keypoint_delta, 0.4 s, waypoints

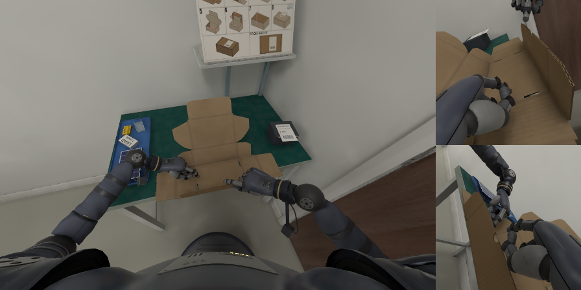R 88 528 220, -34 86 38, -85 -45 26, 0, tips 33 78 94, 29 109 121, 5 40 64, -10 38 59, -22 37 55. L -139 604 280, 34 93 -17, -90 27 -34, 0, tips 32 -78 94, 26 -97 125, 6 -40 64, -10 -38 58, -22 -37 55. Base. Head 0 52. Camera 1368, 0 79 62, 100 0 0

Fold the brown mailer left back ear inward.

R496491555529509492528513495t500502500i500500500m500500500r500499501l500499500 L457492491515500532511497537t501500501i503488497m500500500r500500500l500500500 B500500500 E500499
